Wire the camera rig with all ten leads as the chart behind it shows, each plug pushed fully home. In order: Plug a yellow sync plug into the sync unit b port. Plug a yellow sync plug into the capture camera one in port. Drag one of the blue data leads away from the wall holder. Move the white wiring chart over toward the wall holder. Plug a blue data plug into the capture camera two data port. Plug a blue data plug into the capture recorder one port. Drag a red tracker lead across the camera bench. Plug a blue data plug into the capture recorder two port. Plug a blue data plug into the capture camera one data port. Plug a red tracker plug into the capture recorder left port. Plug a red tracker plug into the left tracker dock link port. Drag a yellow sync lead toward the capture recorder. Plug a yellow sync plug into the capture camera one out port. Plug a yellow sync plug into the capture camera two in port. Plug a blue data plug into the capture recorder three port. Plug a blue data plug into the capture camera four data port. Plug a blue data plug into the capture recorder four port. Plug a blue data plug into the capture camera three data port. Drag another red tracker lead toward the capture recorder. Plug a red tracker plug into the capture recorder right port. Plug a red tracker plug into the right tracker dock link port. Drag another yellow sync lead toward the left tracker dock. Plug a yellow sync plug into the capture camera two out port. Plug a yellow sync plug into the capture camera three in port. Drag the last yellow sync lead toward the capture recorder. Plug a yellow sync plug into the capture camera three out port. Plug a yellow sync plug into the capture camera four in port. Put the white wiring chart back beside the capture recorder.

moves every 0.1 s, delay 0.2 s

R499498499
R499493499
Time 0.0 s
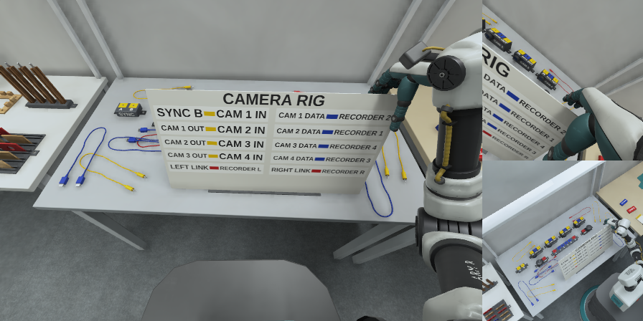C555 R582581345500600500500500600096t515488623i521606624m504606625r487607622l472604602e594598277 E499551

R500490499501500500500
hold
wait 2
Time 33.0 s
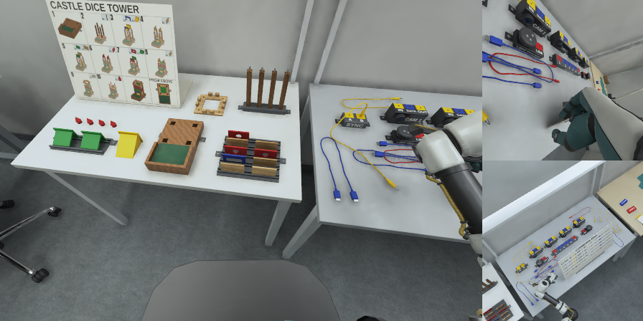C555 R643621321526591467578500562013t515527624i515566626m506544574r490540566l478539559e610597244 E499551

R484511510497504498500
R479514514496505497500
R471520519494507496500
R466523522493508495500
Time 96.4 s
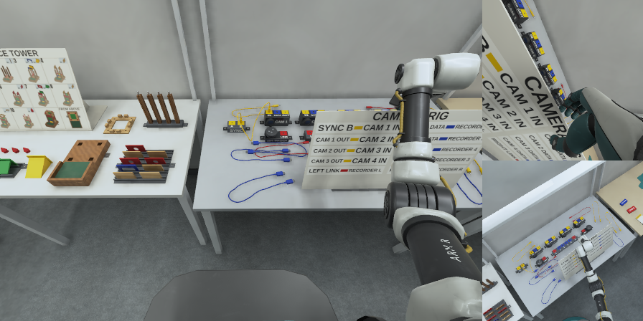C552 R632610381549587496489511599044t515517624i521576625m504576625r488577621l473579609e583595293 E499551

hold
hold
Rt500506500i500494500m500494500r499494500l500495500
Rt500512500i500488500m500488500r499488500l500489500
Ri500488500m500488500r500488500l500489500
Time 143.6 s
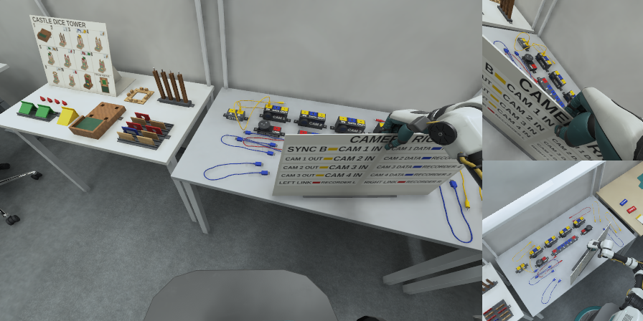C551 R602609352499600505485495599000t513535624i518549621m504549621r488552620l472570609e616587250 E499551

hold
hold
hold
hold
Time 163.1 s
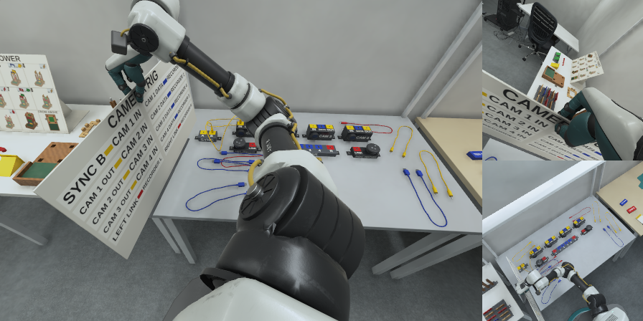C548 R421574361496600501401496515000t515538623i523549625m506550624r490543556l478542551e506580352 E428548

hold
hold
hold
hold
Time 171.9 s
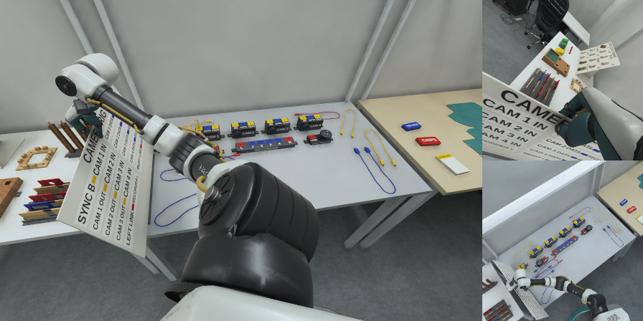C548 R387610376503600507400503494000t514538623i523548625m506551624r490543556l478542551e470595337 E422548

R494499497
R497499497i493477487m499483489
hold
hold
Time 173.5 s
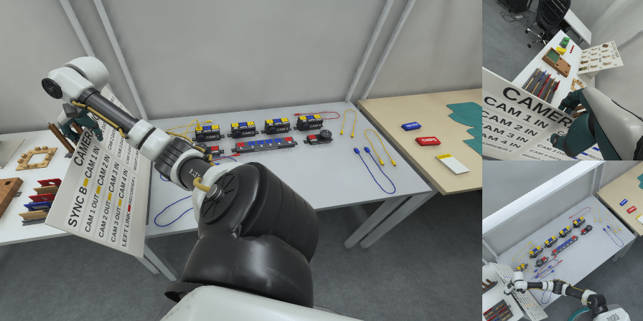C548 R384611375504600507400504493042t515519624i524576625m506576625r490540562l479539556e465595334 E422548

Ri500499500r500500502
Rr500500501
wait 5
R499494498
R497488498
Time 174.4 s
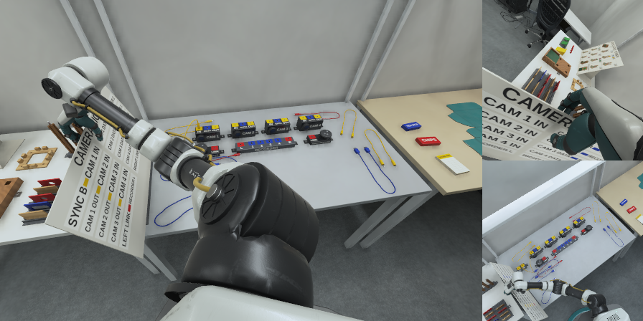C548 R384611375504600507400504493041t515519625i524574625m507575625r490540566l478539560e465595334 E422548

R494479497
R492471496
R491466496
R491465496
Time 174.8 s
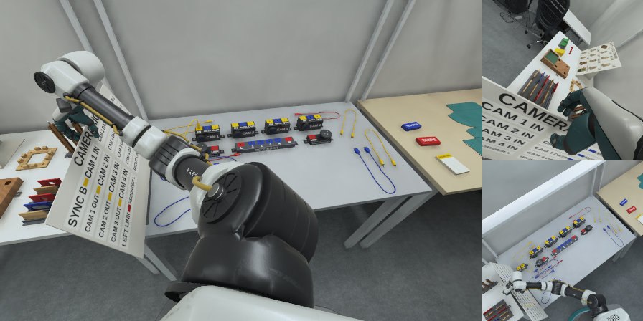C548 R381605375504600507400504493041t515519625i524574625m507575625r490540566l478539560e461592334 E422548

R492469497
R494475497
R497484498
R499491498
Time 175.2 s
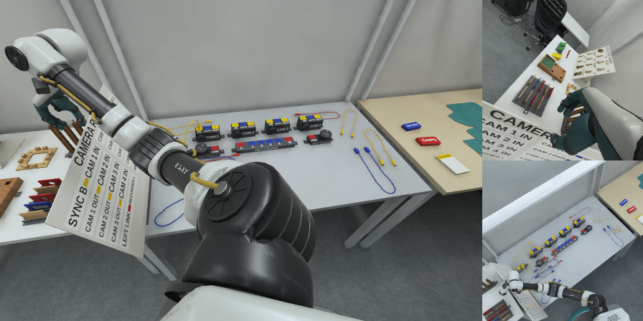C548 R378594374504600507400504493041t515519625i524574625m507575625r490540566l478539560e454585332 E422548

hold
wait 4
R501499498
hold
hold
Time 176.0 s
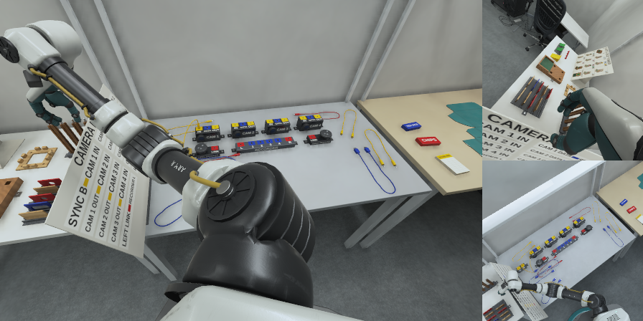C548 R378592374504600507400504493041t515519625i524574625m507575625r490540566l478539560e452583332 E422548

hold
R501498499
Rt500497500i499505501m499495498
Rt500487501i497515502m498481487
Rt500477500i495524500m499474471
Rt501474498i494524497m501477457
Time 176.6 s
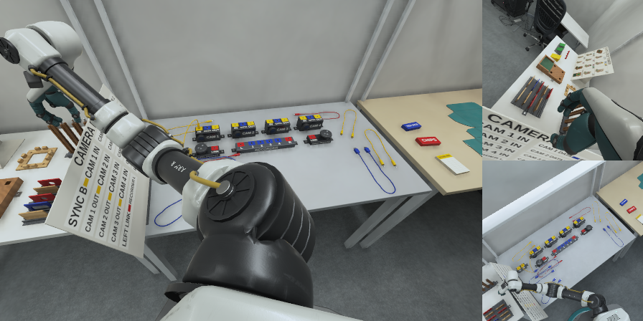C548 R378592374504600507400504493042t515518625i523578626m506571624r490540566l478539560e452583332 E422548

Rt500481497i494515496m501488469
Rt500490498m501499484
Rm500500493
Ri500501500
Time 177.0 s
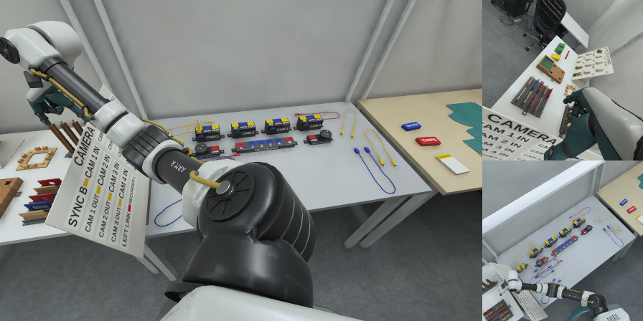C548 R378592374504600507400504493069t515490623i516604624m506543580r490540566l478539560e452583332 E422548

hold
hold
B499496500
B497490499
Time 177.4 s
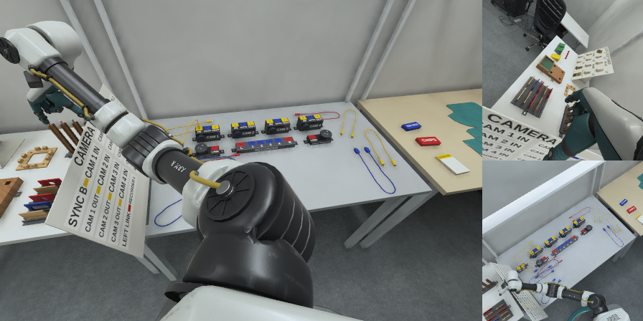C548 R378592374504600507400504493073t515487623i515606623m506544575r490540566l478539560e452583332 E422548

B495482499
B493475499
B492468498
B490463498
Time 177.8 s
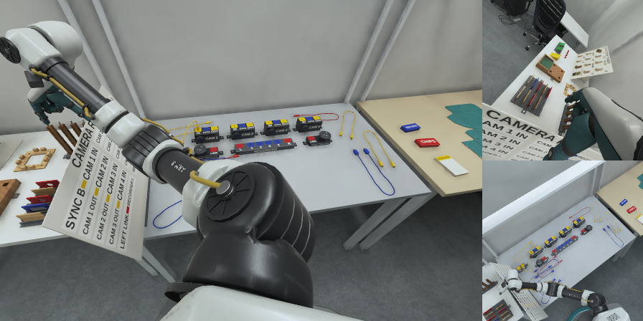C548 R378592375504600507400504493073t515487623i515606624m506544575r490540566l478539560e454583335 E422548

B489460498
B488457498
B488455497
B488455497
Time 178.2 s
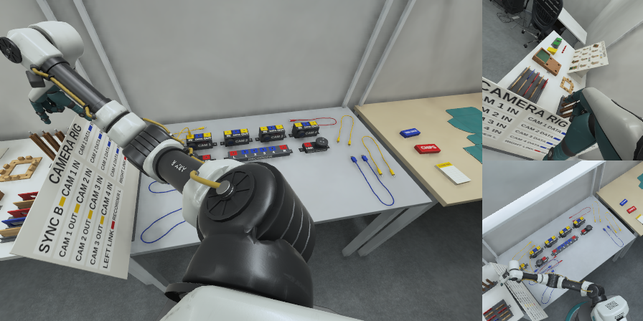C548 R378593375504600507400504493073t515487623i515606624m506544575r490540566l478539560e454583334 E422548

B488457497
B489459498
B490463498
B491468498
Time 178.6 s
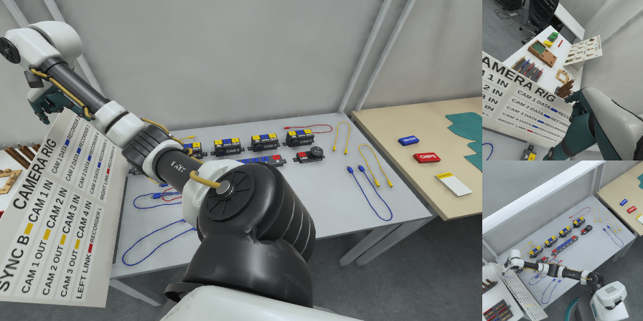C548 R378592374504600507400504493073t515487623i515606624m506544575r490540566l478539560e453583333 E422548

B492474498
B495481499
B497488500
hold
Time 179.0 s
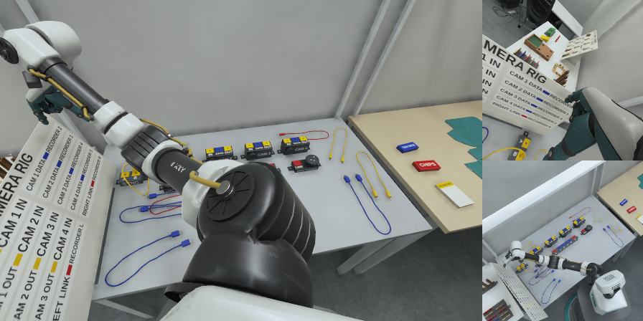C548 R377592373504600507400504493073t515487623i515606624m506544575r490540566l478539560e452584331 E422548

hold
hold
hold
hold
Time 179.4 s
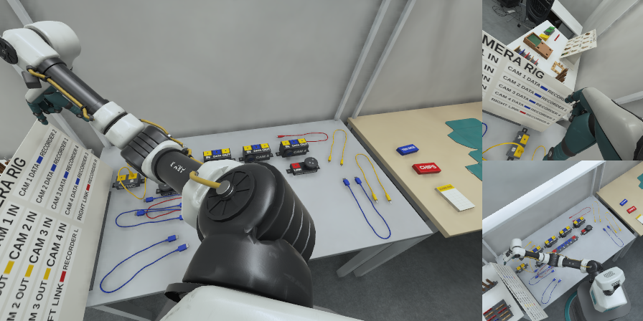C548 R377592373504600507400504493073t515487623i515606624m506544575r490540566l478539560e452584331 E422548

hold
hold
hold
hold
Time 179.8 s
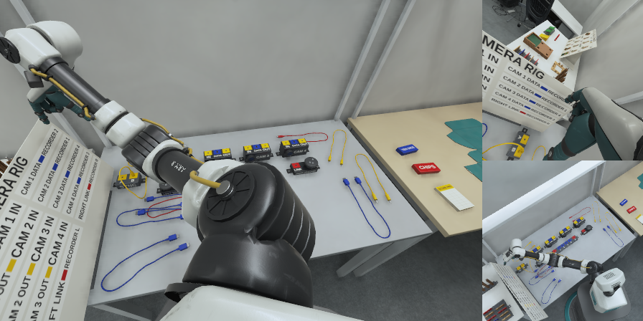C548 R378592374504600507400504493073t515487623i515606624m506544575r490540566l478539560e452583332 E422548

R501498498
hold
hold
hold
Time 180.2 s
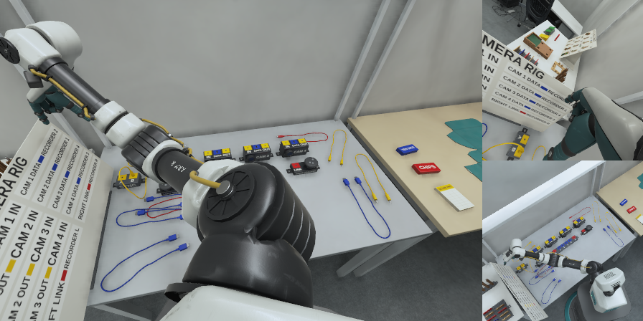C548 R378592374504600507400504493073t515487623i515606624m506544575r490540566l478539560e453583332 E422548

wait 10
R506500497501494502500t500508502i499486502
R513503495502488504500t500512502i499482502
R521507493504480506500t500514501i500485501
R527509492504474507500t500511500i500489500
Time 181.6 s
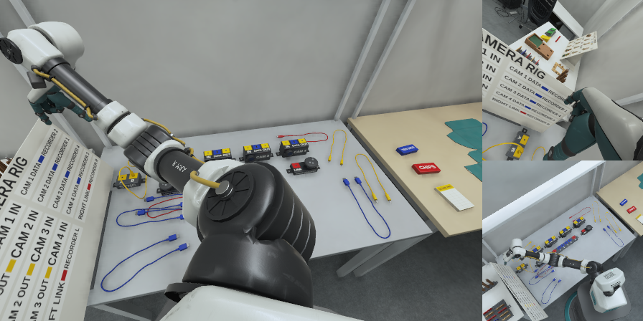C548 R379593374501600509401502487059t515495625i515593626m506544575r490540566l478539560e456585334 E422548

R531511490505469508500t500509500i500489500
R533512489505466509500t500510500i500489500
R533513488505465510500t500510500i500489500
R533513489505464510500t500509500i500494500
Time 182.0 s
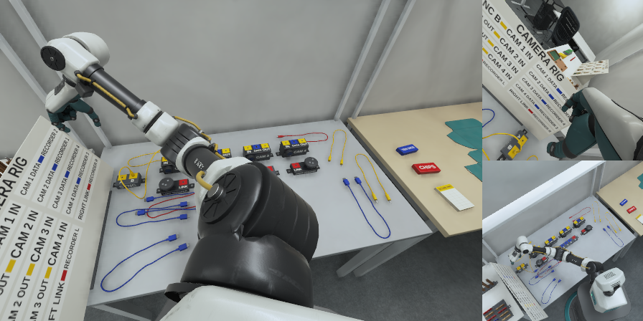C548 R389598371487598513413495451038t515508625i515578626m506544575r490540566l478539560e475589343 E422548

R533512490505465509500t500509500i500494500
R533512490505465509500t500509500
R533513491505465509500t501504499i501491499m500500499
R533514491505465510500t502522494i503475492m500500497r500500498l500500498
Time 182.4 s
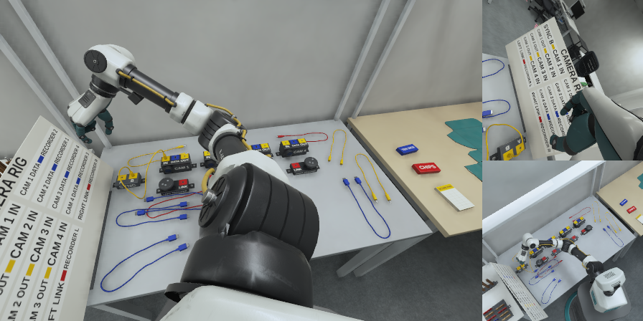C548 R400603367469595511445492417022t515520625i515571626m506544575r490540566l478539560e493584351 E422548

R533513492505465510500t500507499i500494499m500500499r499500500l501500500
R532513492505465509500t499498501i499509502m500500501r500500501
R530512492504467508500r500500501l500500501
R527511492504470507500
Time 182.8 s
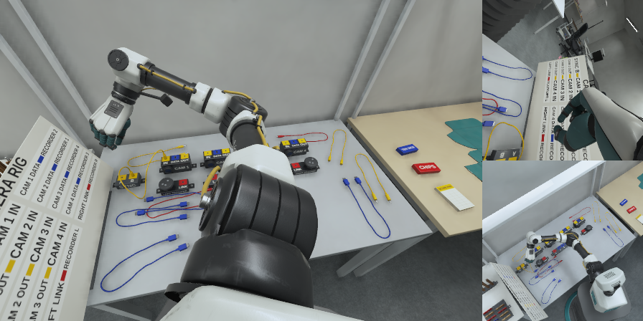C548 R412609363455589500489494401008t515530623i516561624m506544573r490540566l479539559e503577354 E422548

R521508494503477506500
R516506495503483505500
R509503497502490503500
hold
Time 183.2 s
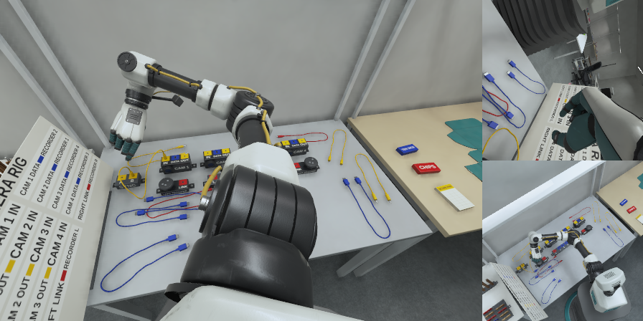C548 R420612360449585488522499402016t515525624i515568626m506544574r490540566l478539560e506575355 E422548

hold
hold
hold
hold
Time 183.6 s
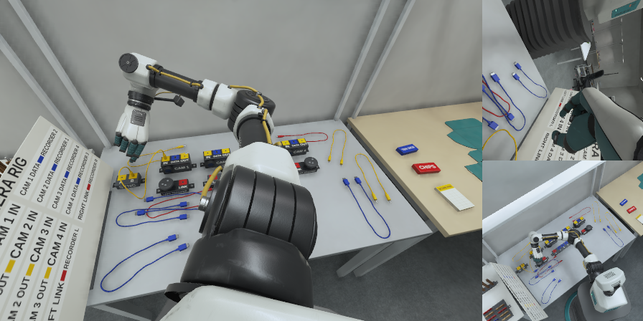C548 R421613360449585487526500403017t515525624i515568626m506544574r490540566l478539560e507575355 E422548

R501503499e498506500
R500510499e499512500
R500520499500500499500e499520500
R500525499e499523500
R500526499e500523501
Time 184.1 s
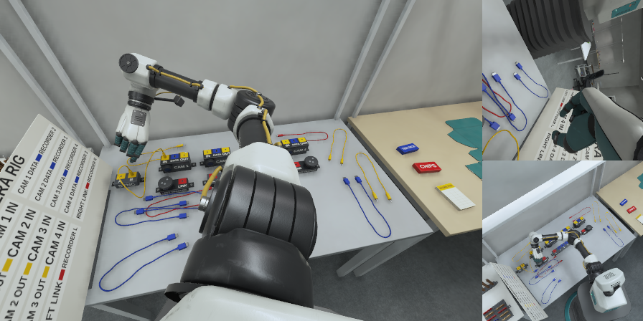C548 R421614360449585487526500403017t515525624i515568626m506544574r490540566l478539560e507575355 E422548

R500525499e500522502
R500523498e501520502
R500520498e501518502
R500518499e501516503
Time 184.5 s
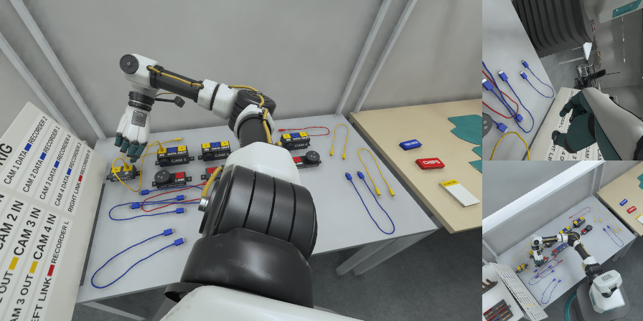C548 R423615360450585487526500403017t515525624i515568626m506544574r490540566l478539560e509574355 E422548

R501520499e501516503
R501520499e502514503
R500514498e502509504
R500504499
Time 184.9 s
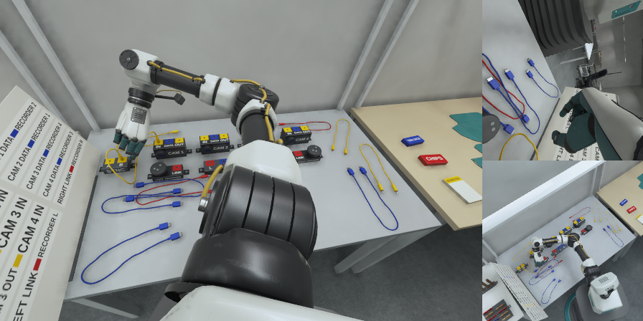C549 R426614359450585487526500403017t515525624i515568626m506544574r490540566l478539560e512571355 E422548

hold
R501496499
hold
hold
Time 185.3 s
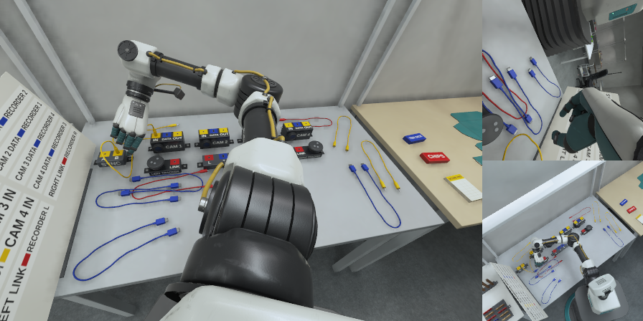C549 R427611359450585487526500403017t515525624i515568626m506544574r490540566l478539560e514567356 E422548

hold
R498510500
R496521501
R492535502
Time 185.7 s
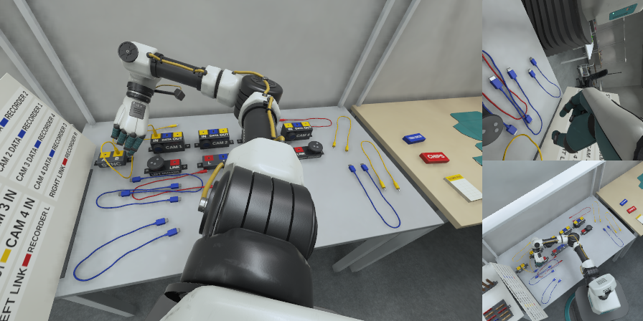C549 R427612359450585487526500403017t515525624i515568626m506544574r490540566l478539560e513568356 E422548

R490543503500500501500
R489549503
R490547503
R492538502
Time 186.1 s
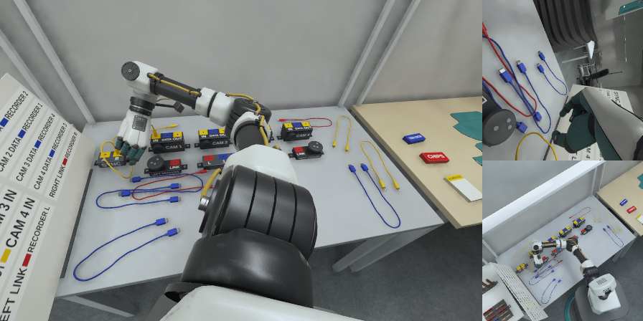C549 R424628361449585486526500403017t515525624i515568626m506544574r490540566l478539560e507584351 E422548

R495527501
R497514500
R500505499
hold
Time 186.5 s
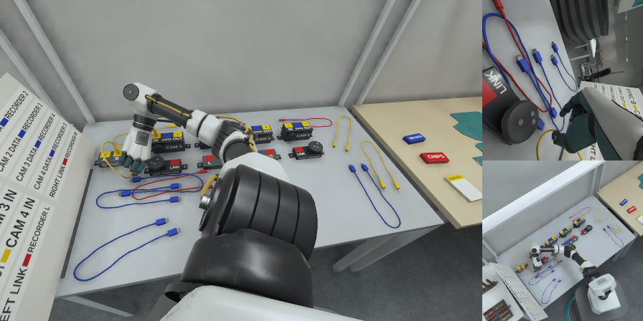C549 R421641362449585486526500403017t515525624i515568626m506544574r490540566l478539560e501593346 E422548

R501498499500501500500
hold
hold
R497513498500500501500
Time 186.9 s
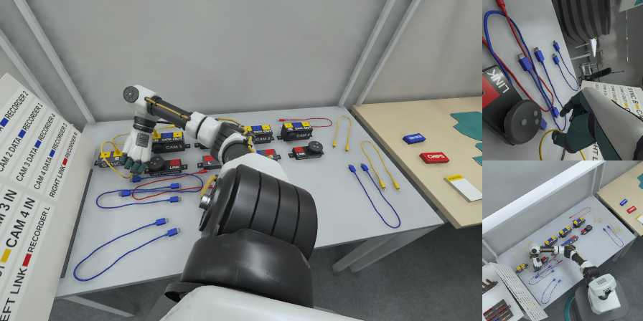C549 R421641362449585487525500403017t515525624i515568626m506544574r490540566l478539560e501594346 E422548

R494527497500501502500
R494530497499501502500
R497522499
R500514499
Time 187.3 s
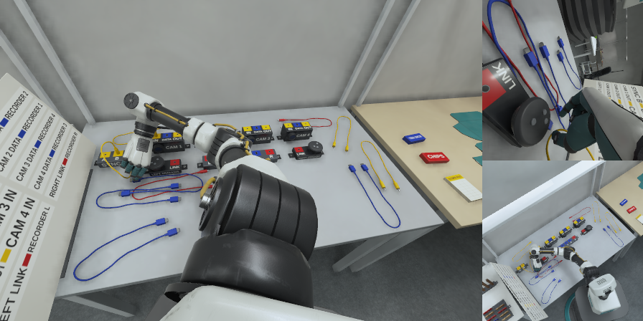C549 R419649361447584486524500403017t515525624i515568626m506544574r490540566l478539560e498598343 E422548

R501510498
hold
hold
R501501499t501500500i500501500
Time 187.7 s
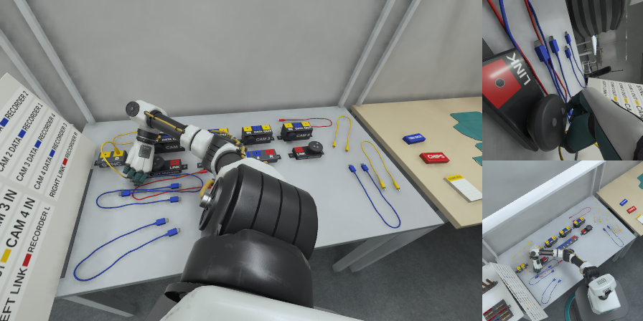C549 R419653362447583486524499403017t514525624i515568625m506544574r490540566l478539560e495600342 E422548

hold
Rt502500500
Rt501505500i500496500
hold
Ri500495500
Rt501505500i501494500
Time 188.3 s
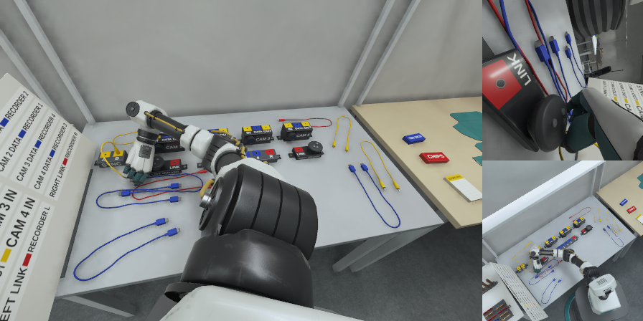C549 R419653362447583486524499403014t514527624i515568626m506544574r490540566l478539560e495600342 E422548

Ri501493500
Rt501504500i501492499
Rt501504500i501491499
Rt500504500i501491499
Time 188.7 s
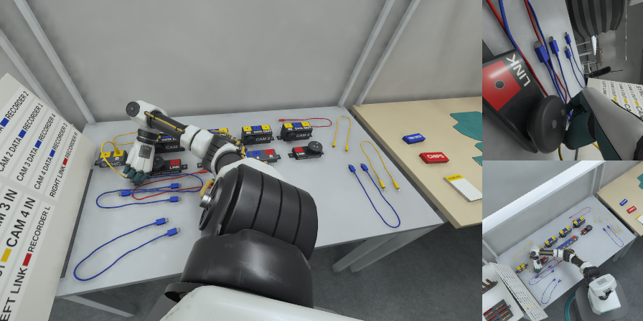C549 R419653362447583486524499403008t514532624i515565626m506544574r490540566l478539560e495600342 E422548

Rt500504500i501492499
Rt501504499i501492498
Rt501510496i502486495m500500498r500500498l501500498
Rt502516494i503480492m500500497r500500497
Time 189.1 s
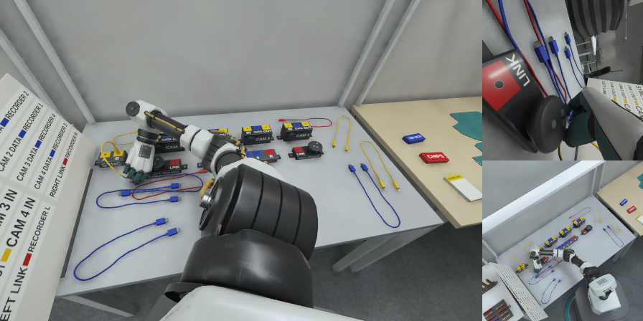C549 R419653362447583486524499403005t515534625i515563627m506544574r490540566l478539560e495600342 E422548

Rt502516494i504480492m500500497r500500497l501500497
Rm500500497r500500497
Rm500500497r500500497l501500497
Rm500500497r500500497
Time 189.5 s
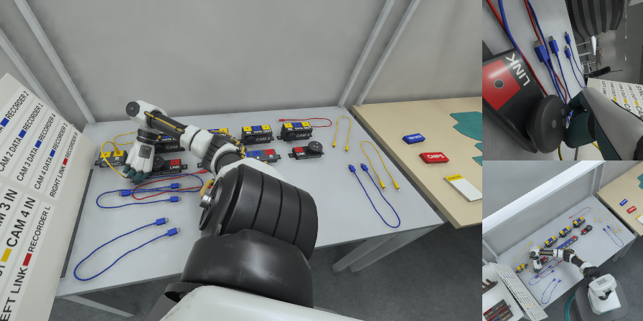C549 R419653361447583486524499403003t515535624i516561626m506544571r490540563l479539557e495600342 E422548

Rm500500497r500500497l500500498
Rm500500497r500501497l500500498
R501501500
R501499500m500500497r500501498l500501498
R502496501
